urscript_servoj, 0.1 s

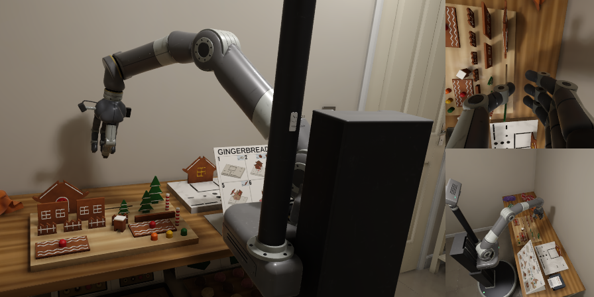R joints -32 45 1 63 -18 76 5, 663 411 224, 9 14 -99, 99 9 10, 17, tips 0 -21 176, 30 19 178, 0 19 178, -30 19 178. Torso joints 803. Base. Camera -630 497 594, 90 -36 -26, -35 -93 7
servoj([-0.5600, 0.7789, 0.0244, 1.0932, -0.3164, 1.3182, 0.0885])
rq_move(226)
set_thumb([0.000, -0.021, 0.176])
set_index([0.030, 0.019, 0.178])
set_middle([0.000, 0.019, 0.178])
set_ring([-0.030, 0.019, 0.178])
set_torso([0.803])
set_base([0.000, 0.000, 0.0000])

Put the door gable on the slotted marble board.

servoj([-0.6315, 0.8351, 0.0316, 1.0327, -0.3102, 1.3134, 0.1651])
set_thumb([0.000, -0.022, 0.176])
set_base([0.000, 0.000, 0.0003])
